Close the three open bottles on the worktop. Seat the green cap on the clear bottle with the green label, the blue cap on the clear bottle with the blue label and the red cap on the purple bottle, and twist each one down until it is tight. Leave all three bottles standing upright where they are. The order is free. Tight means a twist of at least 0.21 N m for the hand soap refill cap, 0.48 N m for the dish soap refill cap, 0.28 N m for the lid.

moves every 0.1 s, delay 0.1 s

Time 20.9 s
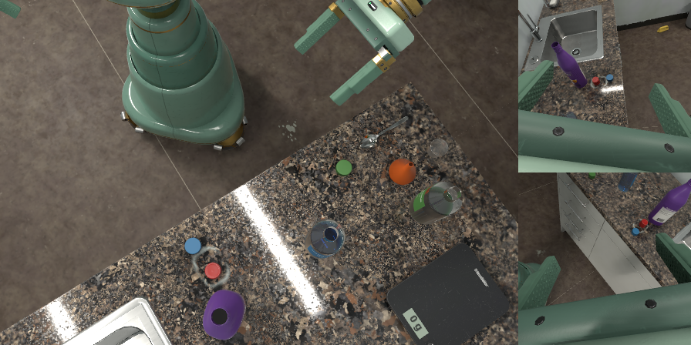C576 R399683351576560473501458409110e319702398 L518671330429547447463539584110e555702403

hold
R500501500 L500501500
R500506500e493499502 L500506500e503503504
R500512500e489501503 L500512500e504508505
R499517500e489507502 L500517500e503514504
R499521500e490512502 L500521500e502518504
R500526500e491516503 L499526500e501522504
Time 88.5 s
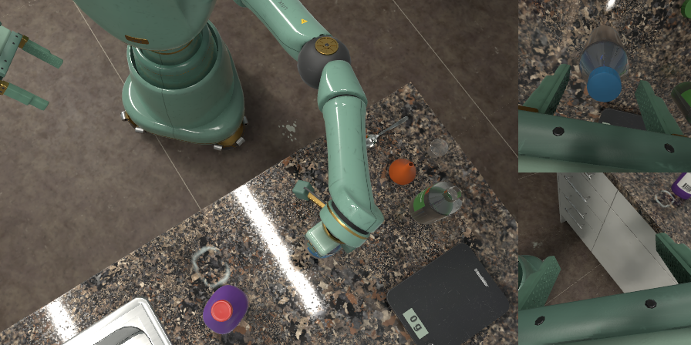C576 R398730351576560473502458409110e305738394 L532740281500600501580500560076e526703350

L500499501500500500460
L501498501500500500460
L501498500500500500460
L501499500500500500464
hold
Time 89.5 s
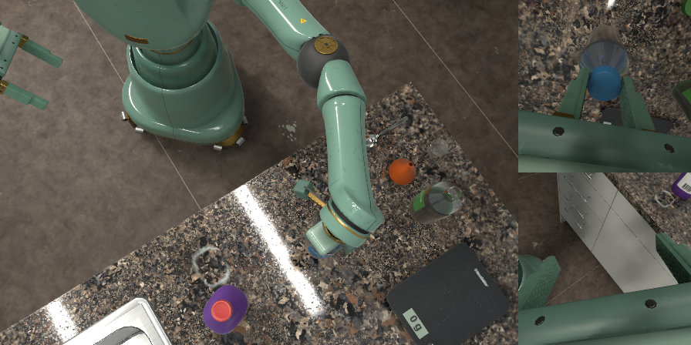C576 R398730352576560473502458409110e305738394 L532740281500600500583500555035e526703350

L501513500501548500500
L502514499501552500500
L502514498502553500500
L502514499502554500500
L502514499501555500500
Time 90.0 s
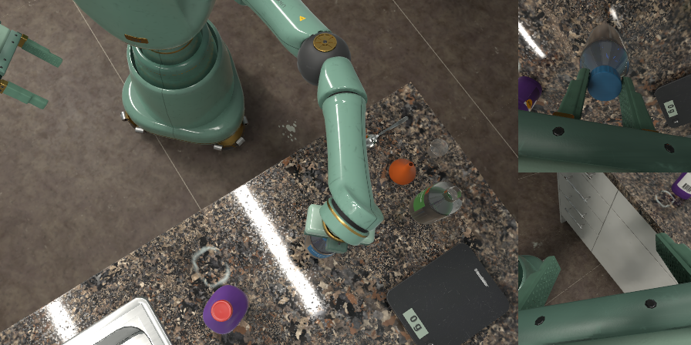C576 R398730352576560473501458409110e305738395 L532740281500600499596500474035e526702351

L502514499501554500500
L502515498502554500500
L502515498502554499500
L502514499501555499500
L502514498501554500500
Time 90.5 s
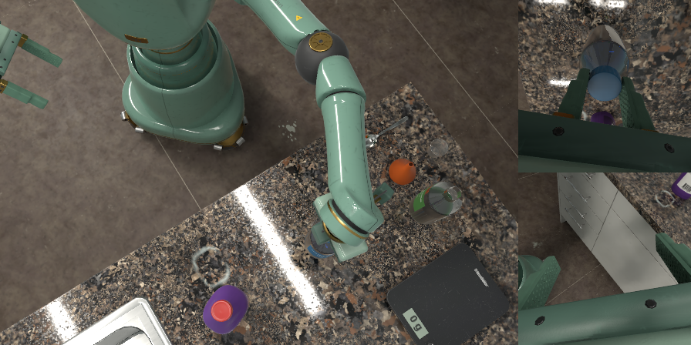C576 R398730352576560473501458409110e305738394 L532740281500600500519499402035e526701351

L503515498501554499500
L502515498501553499500
L502515498501554499500
L503515498501555499500
L503515498501554499500
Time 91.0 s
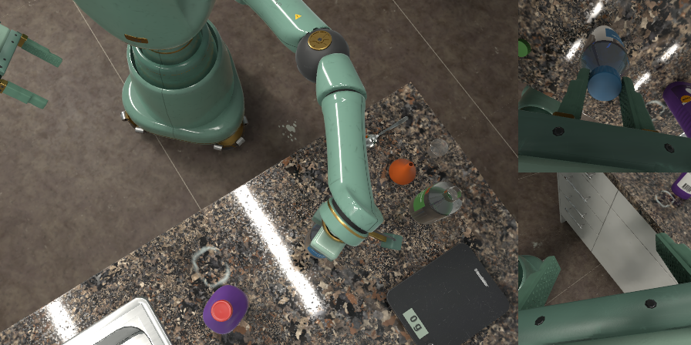C576 R398730352576560473501458409110e305738394 L532740281500600499435499424035e526700351

L503515498501555499500
L503515498501554499500
L503515498501554499500
L503515498501553499500
L503516498501555499500
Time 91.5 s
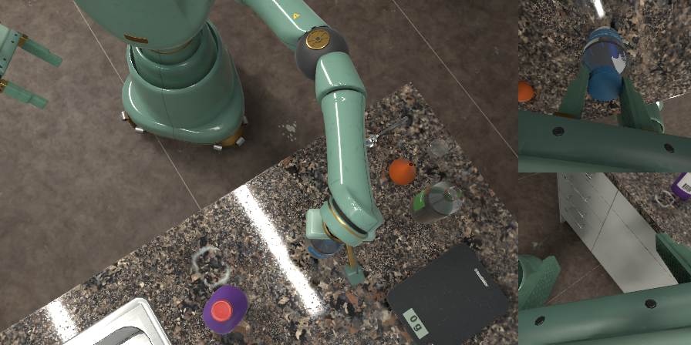C576 R398730352576560473501458409110e305738394 L532741281500600499401500513035e526699351

L503516498501554500500
L503516498502554500500
L503516498501554499500
L503515498501554499500
L503516498501553499500
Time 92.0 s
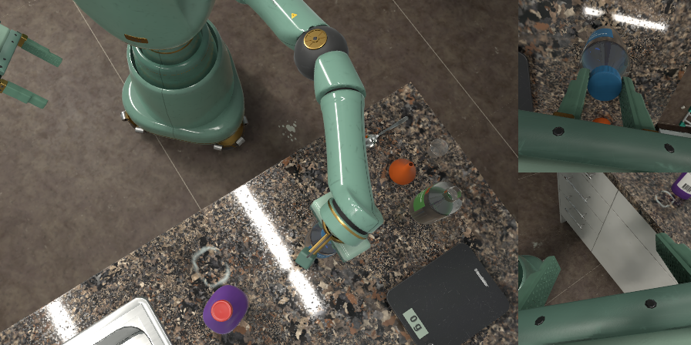C576 R398730352576560473501458409110e305738394 L532741281500600499467501594035e525698351

L503516498501549499500
L503516498501541499500
L503516498502531499500
L503516498501524500500
L503516498501520500500
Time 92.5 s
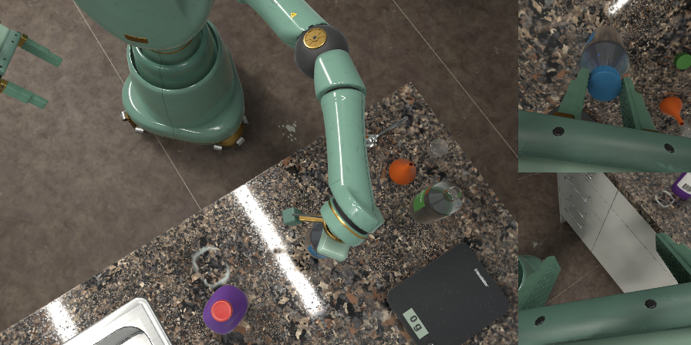C576 R398730352576560473501458409110e305738394 L532741281499600500537501593035e525698351

L503515498501520500500
L503516498501520499500
L503516498501516499500
L504515498
hold
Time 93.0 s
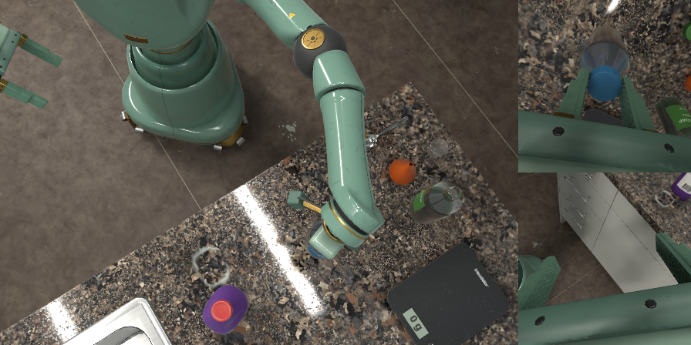C576 R398730352576560473501458409110e305738394 L532741281499600500566501575035e524697351

hold
L503509498e494487502
L502504499e491482503
L502503500500500499500e497489503
L502502500
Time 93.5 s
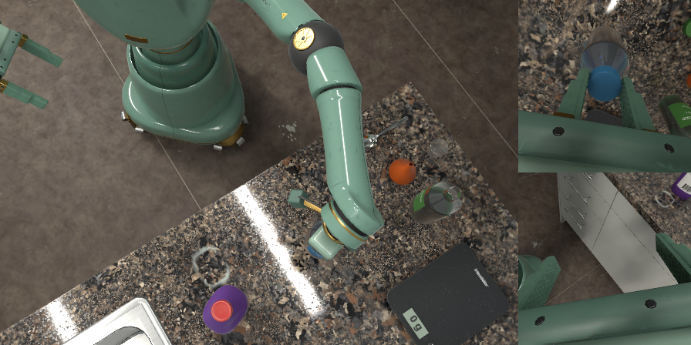C576 R398730352576560473502458409110e305738395 L532741281499600501567500574035e522693351

hold
hold
L500500500500500500500
hold
hold
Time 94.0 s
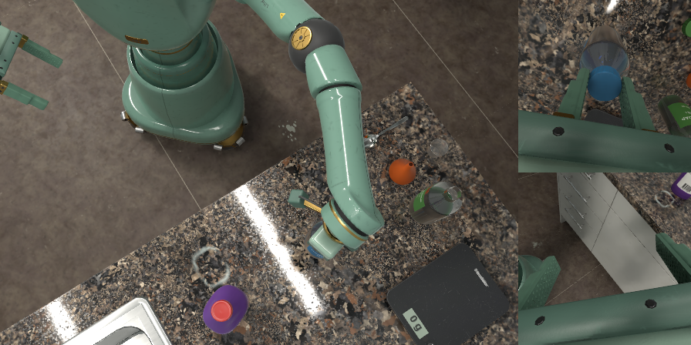C576 R398730351576560473502458409110e305738394 L532741281499600501567500574035e522692352

hold
L500500501500500500527
hold
hold
hold
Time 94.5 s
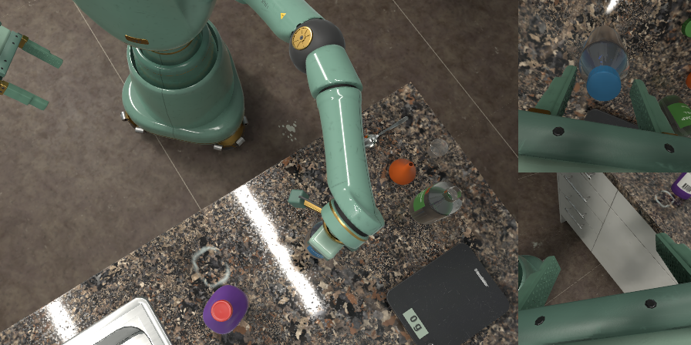C576 R399730351576560473502458409110e305738394 L532741281499600501567500574062e522692352

L500499500
L501491500500497500500
L501480502500492499500
L504478509499483499500e508491510
L506483518497473499500e530492524
L510486529495463498500e548500539
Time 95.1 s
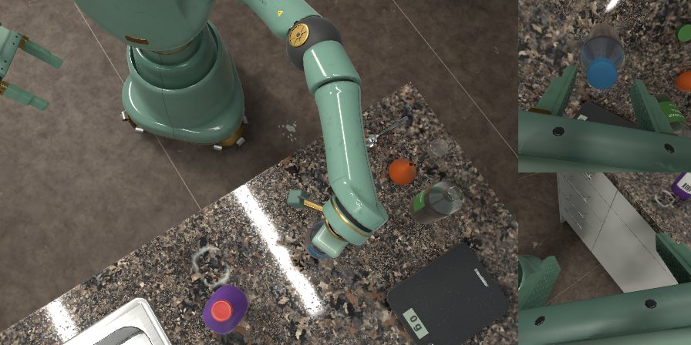C576 R398730351576560474501458409110e305738394 L533734282500600500556500583062e522690353

L512486538493454498500e553510543
L513487542491449499500e550524542
L513492544490447500500e543533537
L513506540490447502500e536540536
L511523535489448504500e528540531
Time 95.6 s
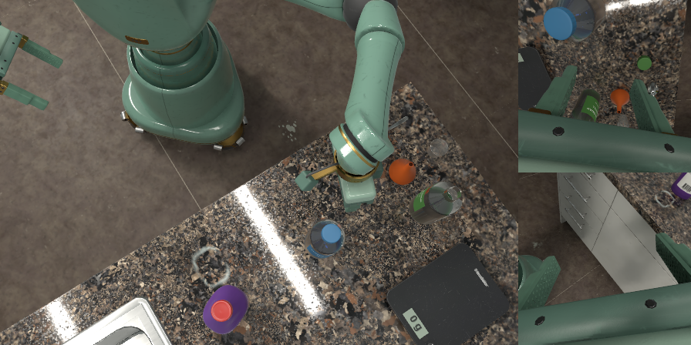C576 R398730351576560474502458409110e305738394 L540728304509599487466515593062e552702379

L509535529489449505500
L508541525488449506500
L507544522487449507500
L506544520486450508500
L506543517485451510500
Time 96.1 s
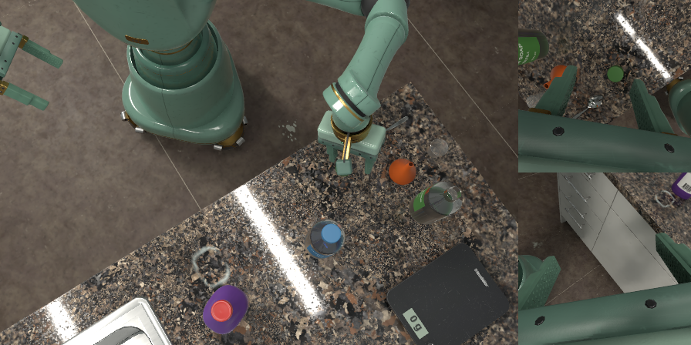C576 R399730351576560474502458409110e305738394 L544745317516596476407523530062e559720392

L506543516484451511500e505527533
L505537514485458510500e503516529
L503531511487466509500e502510525
L501518507492480506500e501504515
hold
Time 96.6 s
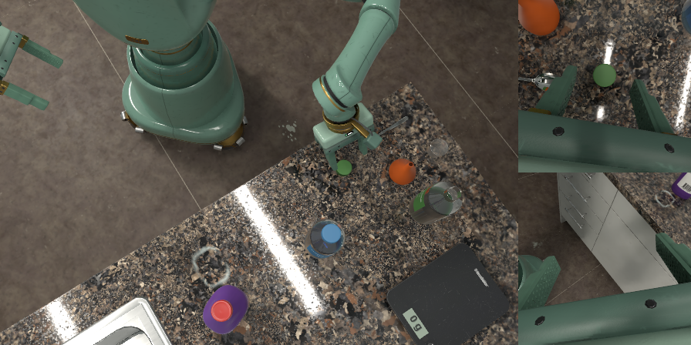C576 R399730351576560474502458409110e305738394 L547766325524591467414503448062e561732408

L500501501
L500500500500500500500
hold
hold
L501505498
L501512496
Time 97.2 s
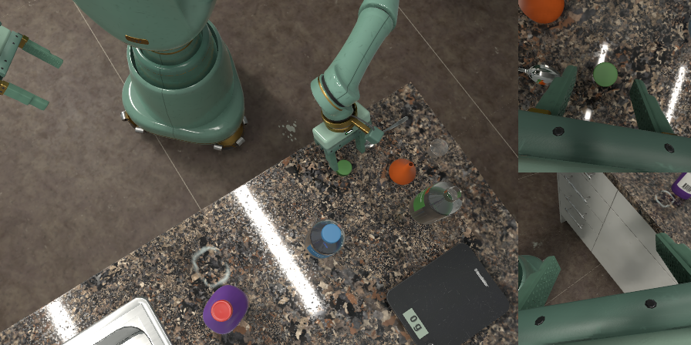C576 R399730351576560474502458409110e305738394 L547768325524591466418500443062e561732409

L500519496
L500524496e501497501
L500524498
L500519500
L500511500
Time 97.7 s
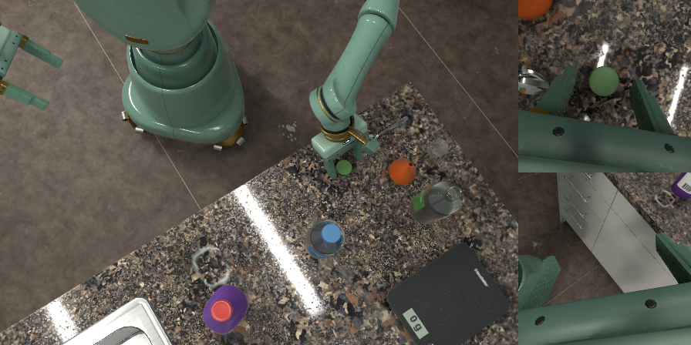C576 R399730351576560473502458409110e305738394 L547780323524591466418501443062e562732409

hold
hold
hold
L500499500499500500460
L500499500499500500460
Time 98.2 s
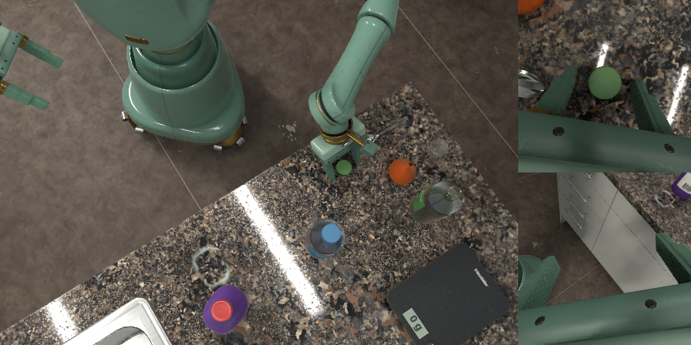C576 R398730351576560474502458409110e305738394 L547781323524591465418500443041e562732409

L500500501500500500460
hold
L503495499500498501500
L510485493501491502500
L518473488502484502500
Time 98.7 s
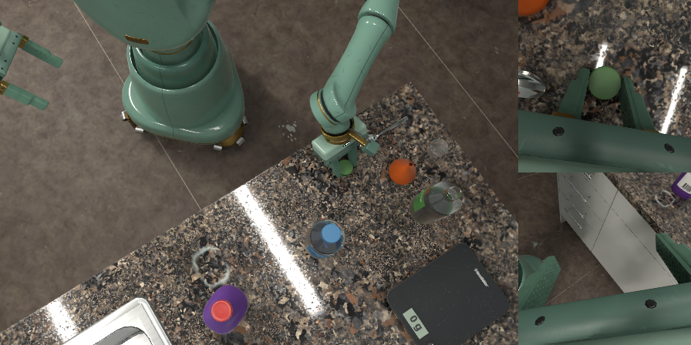C576 R399730351576560474502458409110e305738394 L548780323524591466420499440035e562732409

L525463483502478502500
L530457481502475502500
L531455480502473502500
L531454480502472500500
L530453480501472499500
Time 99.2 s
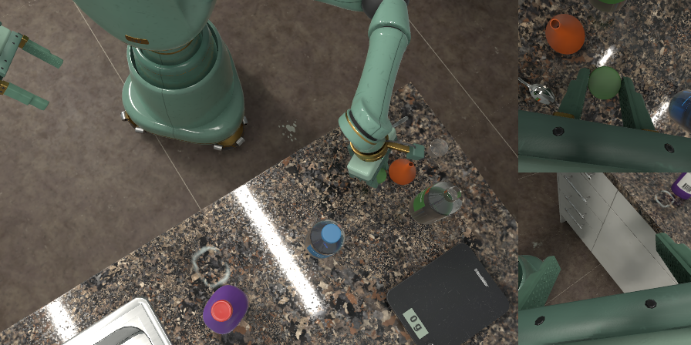C576 R399730351576560473502458409110e305738394 L563759313531593482453499412035e560722395

L530453480500473498500
L531454479500473496500e476467460
L530456481500474495500e470460460
L525462484499479495500e468462466
L519470489498485496500
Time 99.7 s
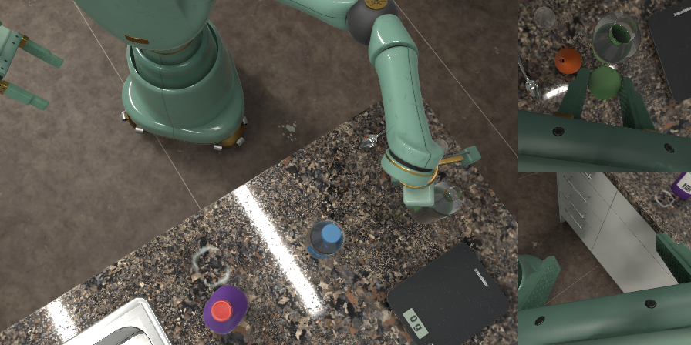C576 R399731351576560473501458409110e305738394 L579736302539592501500501400035e549706373

L509484495499492497500
L504495500
hold
hold
L506500501
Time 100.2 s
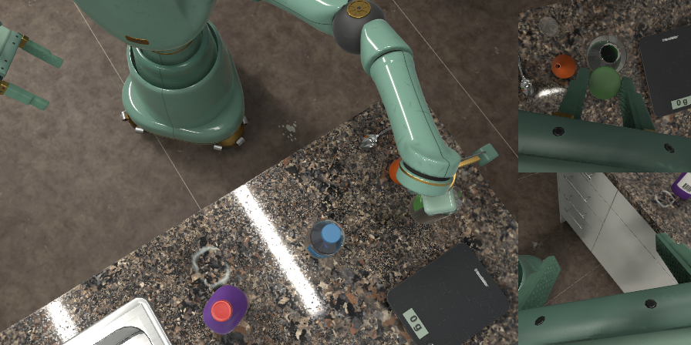C576 R399730351576560474502458409110e305738394 L582730300541591504510500400035e541699365

L513500501
L519503500
L521507500
L516510500
L509511500
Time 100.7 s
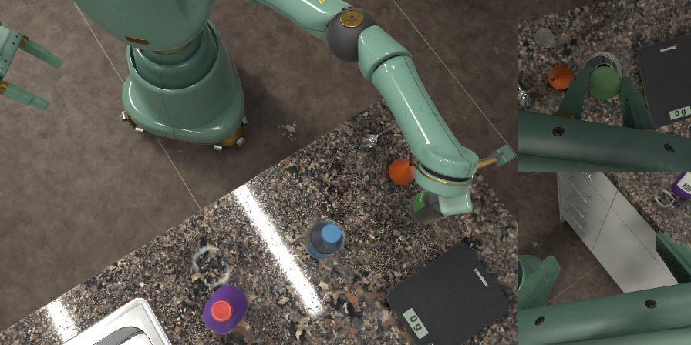C576 R399730351576560473501458409110e305738394 L591733300541591504510500401035e538701361

L505507501
hold
hold
L499499500
hold
hold
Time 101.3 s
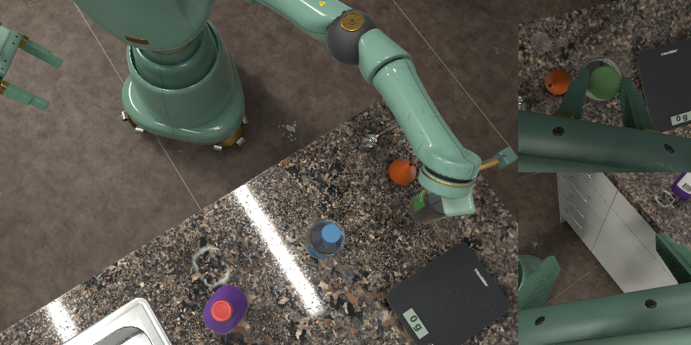C576 R398730351576560473502458409110e305738394 L592735300541591504510500400035e539702362

hold
L500501500
L500502500
L500504500
L500505501
L500505501
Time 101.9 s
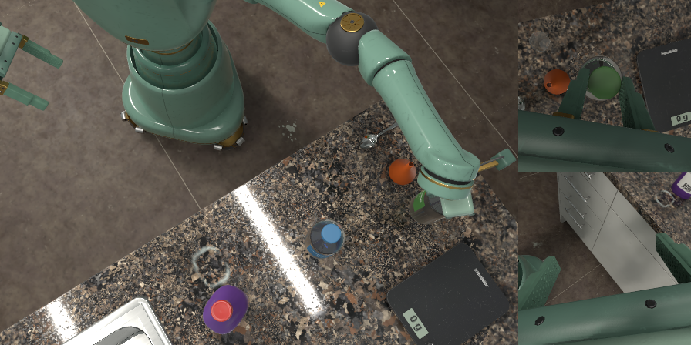C576 R398730351576560474502458409110e305738394 L592737300541591504510500401035e540703362

L500505501
L499505500
L500505501
L500499501
hold
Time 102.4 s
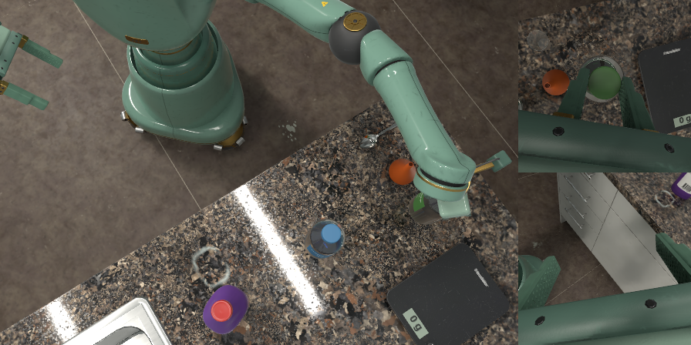C576 R398730351576560473501458409110e305738394 L592738300542591504510500400035e541703363

hold
hold
hold
hold
L501505500
L501509499500502500500
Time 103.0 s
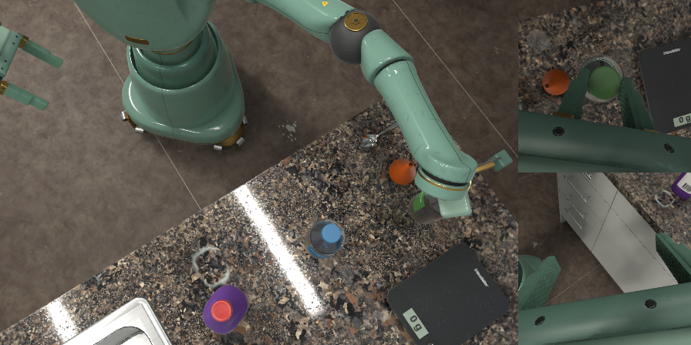C576 R398730351576560473502458409110e305738394 L592738300542591504510500400035e541703363

L502511499500511500500
L503512498500521501500
L504512499501530502500
L504512498501536502500
L503513498501540501500
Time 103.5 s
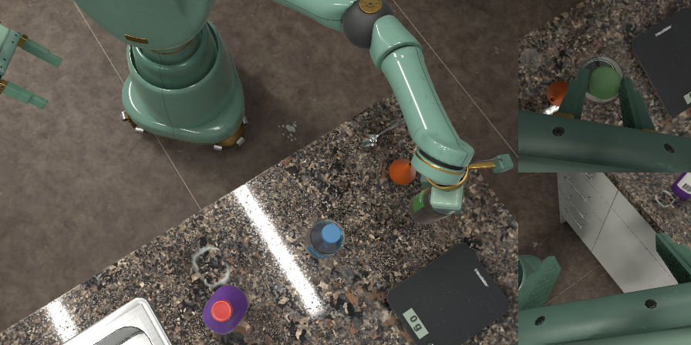C576 R398730352576560473501458409110e305739394 L592738300541590489475500403035e548706371

L503513499501540501500
L503513499501540502500
L503513498501540501500
L503513498501540501500
L503513499502540501500
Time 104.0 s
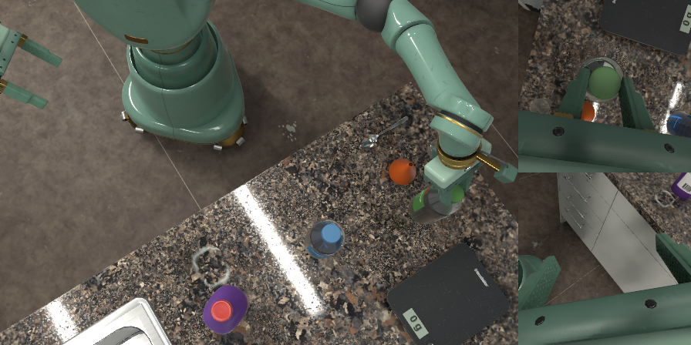C576 R398730352576560473501458409110e305739394 L591738299520590462412500452035e556713383

L502513499502540501500
L502513499502539501500
L502513499502533500500
L502512499502526500500
L502507500502515500500
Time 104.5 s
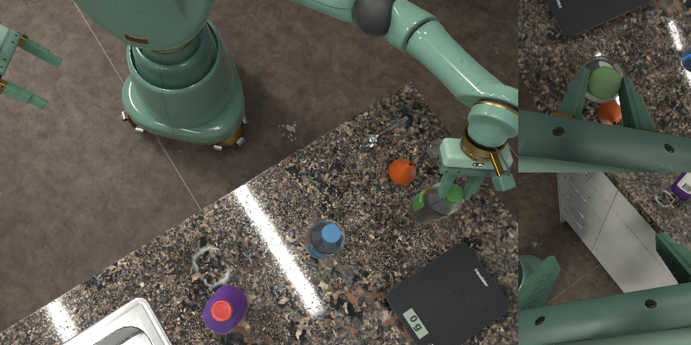C576 R398730352576560473501458409110e305739394 L591738299493590457401500515035e552709377

L502503500502505500500
L501501501
hold
hold
hold
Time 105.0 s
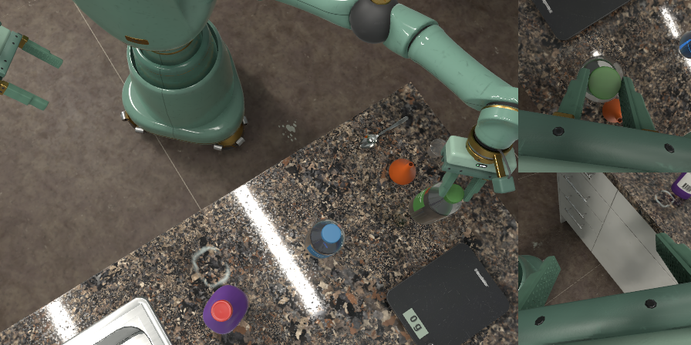C576 R398730351576560473501458409110e305738394 L591738299491590458402499520035e551708376

L501501501501500499531
hold
hold
hold
L500500500500498500500
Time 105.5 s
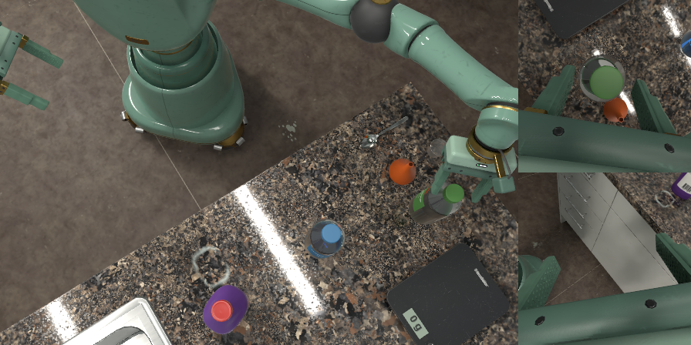C576 R399730351576560474502458409110e305738394 L591739299491591459402500520066e551708376

L500500500500490499500
L501500500499479499500
L502500500498469499500
L502501500498461499500
L501501500498458500500
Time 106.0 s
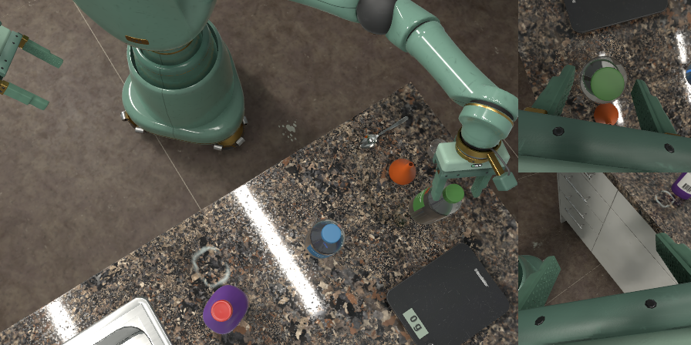C576 R399730351576560474502458409110e305738394 L592739299512590458403501475066e556713384

L500501500498458500500
L501501501499457499500e496495494
L501501501499458499500
L500501501499458499500
L500501502499458499500
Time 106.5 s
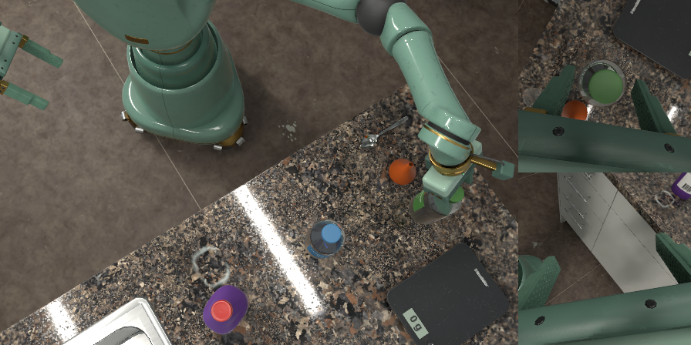C576 R399730351576560474502458409110e305738394 L593740300538589475443501418066e555712382

L500501501499458499500e479483471
L500501502499459499500
L500499502499464499500
L499500502500471499500
L499500501500484499500
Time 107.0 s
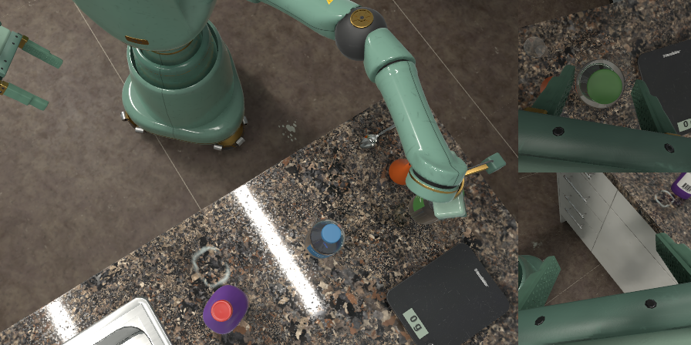C576 R399730351576560473501458409110e305738394 L593741300547588508517500401066e540705362

hold
hold
hold
L500500500500500500460
L500500501500500500460
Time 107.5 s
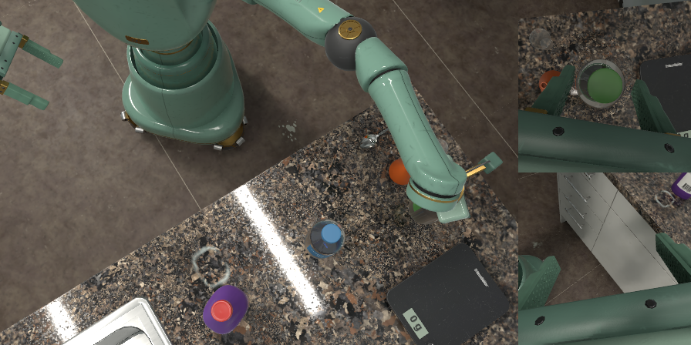C576 R399730351576560473502458409110e305738394 L593741300547588510521500402064e539705360

L500499501500500500460
L501499501500500500465
hold
hold
hold
hold
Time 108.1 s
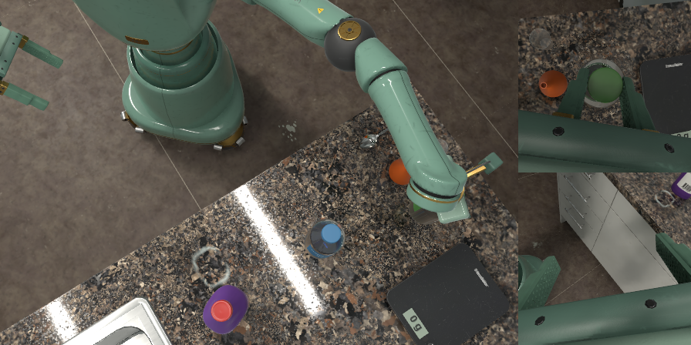C576 R399730351576560474502458409110e305738394 L593741300547588510521500402035e539705360

L500500501
L500505501
L501509500500502500500
L502511499501512501500
L503512498501523501500
L504512499501533502500
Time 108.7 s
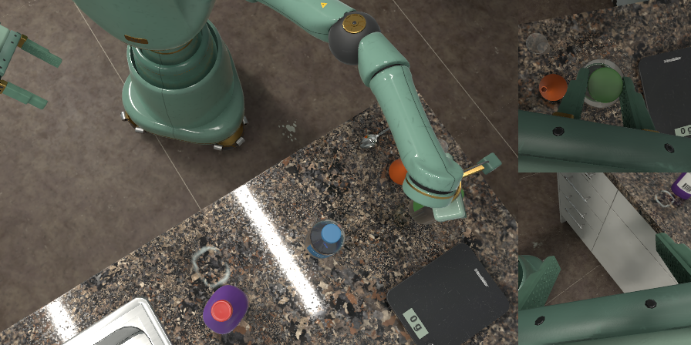C576 R398730352576560473501458409110e305738394 L592741300549587505509500400035e541705363

L503512499501540502500
L503512498502542501500
L502512498502544501500
L502512499502544501500
L502513499502543501500
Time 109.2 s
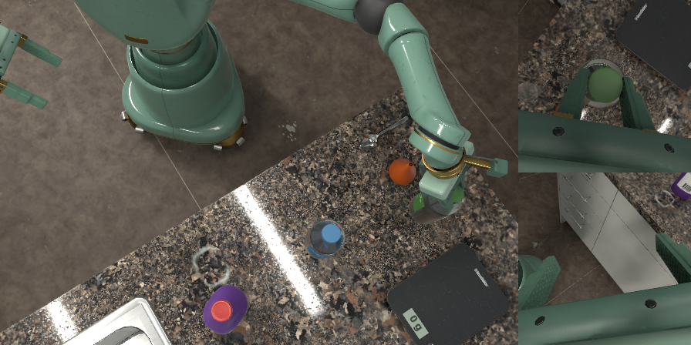C576 R398730352576560473501458409110e305739394 L592741299538587470439500421035e555712381

L502513499503543501500
L502513499503544500500
L501513500503544500500
L501513500503542500500
L502513500503537500500
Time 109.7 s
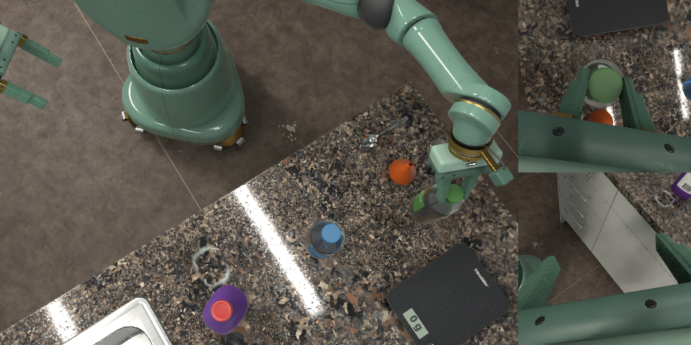C576 R398730352576560473501458409110e305739394 L591741299505587452400500490035e557716386

L502512500503530499500
L501507501502517499500
L501502502
L501501502502501499500
hold
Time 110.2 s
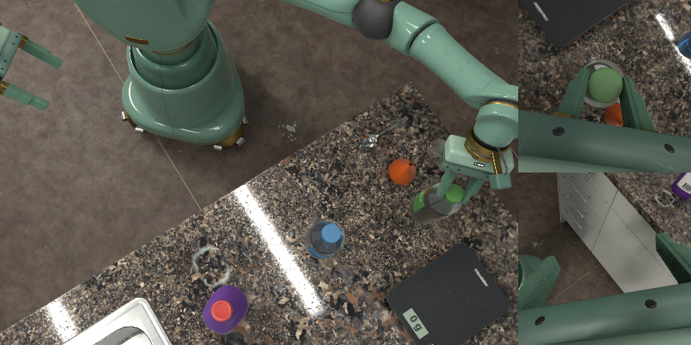C576 R399730351576560474502458409110e305739394 L591741299488588453403500525035e553711379

L501501502502500499500
L501501501
hold
L501501501501500499531
hold
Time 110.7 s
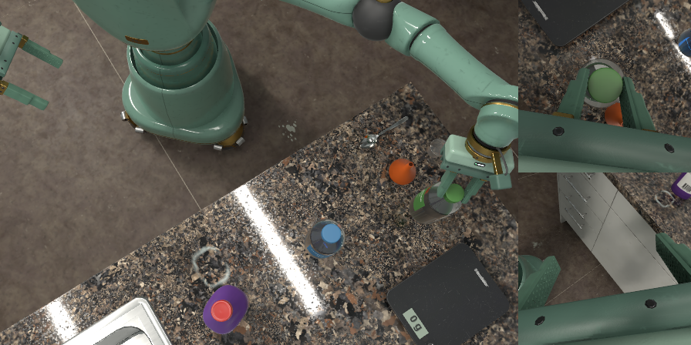C576 R398730351576560474502458409110e305738394 L591741299488588454403500526035e553710378

hold
hold
L499499500501498500500
L500499500500488500500
L501499500500477499500
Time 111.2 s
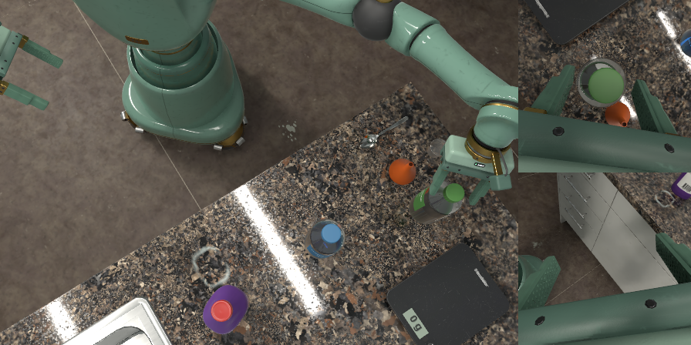C576 R398730351576560474502458409110e305738394 L591741299492589454402500518066e554711380

L502499501500467499500
L501499501500461499500
L501499500499457500500
L501499500499456500500
L501499501499457500500e495493492
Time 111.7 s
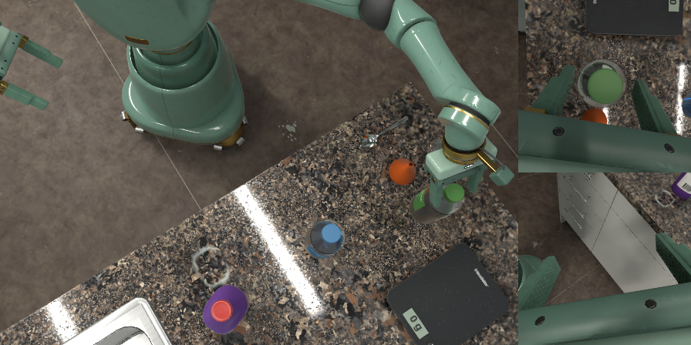C576 R398730351576560474502458409110e305738394 L592741299521588459410501456066e557716387

L501499502499457500500
L501499502500457500500
L501500502500457500500e483482472
L500499501500457499500
L500498502500458499500
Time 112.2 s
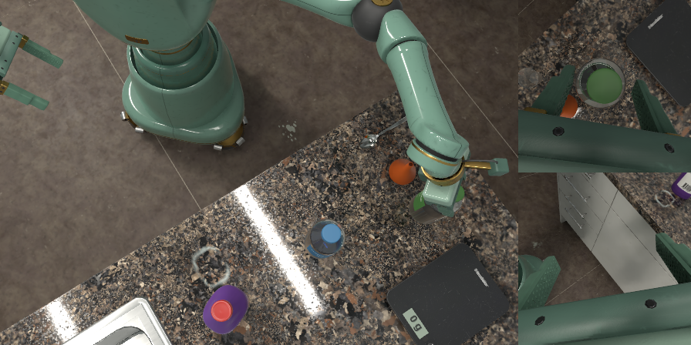C576 R399730351576560473502458409110e305738394 L593741300545588487470501405066e552710377

L499499502500463500500
L499499502500471500500
L499500502500483500500
L499500501
hold
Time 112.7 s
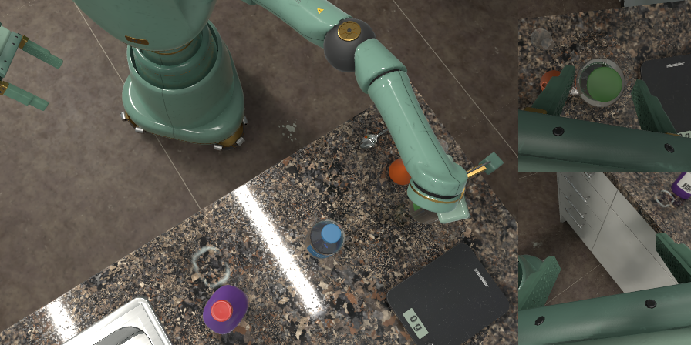C576 R398730351576560474502458409110e305738394 L593741300546588511522501402066e538705360

hold
L500500501500500499460
L501500501500500500460
L501500501500500500460
L501500501500500500490
